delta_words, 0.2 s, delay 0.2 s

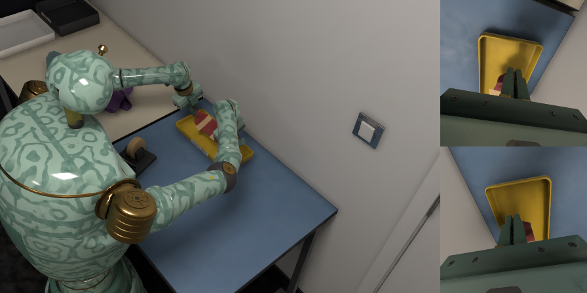R 105 1197 1136, 15 96 24, -71 28 -64, 3. L -36 1197 1294, 28 95 9, 72 -28 63, 3. Base. Camera 1282, 4 73 68, 100 -5 0

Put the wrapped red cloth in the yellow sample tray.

R left 1 down 23 near 5 tipaway 0 close 3 L left 1 down 23 near 4 close 1 B500500500
